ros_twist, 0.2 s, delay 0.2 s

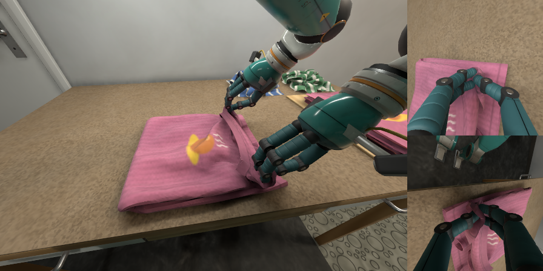R 357 -57 852, -18 48 -86, -34 79 51, 0, tips 0 0 142, 12 12 146, -12 14 145. L 565 28 860, 16 52 -84, 42 -81 -42, 0, tips 0 5 143, 12 -5 148, -12 -7 143. Base. Head 14 40. Camera 190 21 1055, 74 19 -65, 25 -97 0

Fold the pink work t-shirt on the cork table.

right_twist: {linear: {x: 0.002, y: -0.006, z: -0.013}, angular: {x: -0.11, y: -0.03, z: 0.04}}
right_gripper: {position: 0.016}
right_thumb: {thumb_x: 0.000, thumb_y: -0.165, thumb_z: 0.050}
right_index: {index_x: 0.000, index_y: 0.115, index_z: 0.030}
right_middle: {middle_x: 0.000, middle_y: 0.095, middle_z: 0.025}
left_twist: {linear: {x: 0.002, y: -0.005, z: -0.009}, angular: {x: -0.11, y: -0.05, z: -0.05}}
left_gripper: {position: 0.014}
left_thumb: {thumb_x: 0.000, thumb_y: 0.150, thumb_z: 0.050}
left_index: {index_x: 0.000, index_y: -0.170, index_z: 0.040}
left_middle: {middle_x: 0.000, middle_y: -0.105, middle_z: 0.030}
cmd_vel: {linear: {x: 0.000, y: 0.000}, angular: {z: 0.00}}
head: {pan: 0.00, tilt: 0.00}
